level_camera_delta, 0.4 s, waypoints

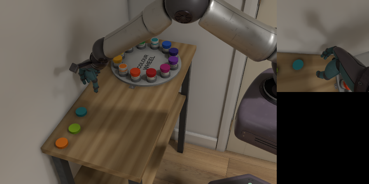R -210 761 906, 0 100 -1, -61 0 80, 53, tips 15 13 125, 24 81 125, 6 81 125, -10 40 66, -22 39 60. Base. Camera 848, -3 66 75, 100 4 0

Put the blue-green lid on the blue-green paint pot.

R459542438501523499501t501500499i500499500m500500500r500500500l500500500 B500500500
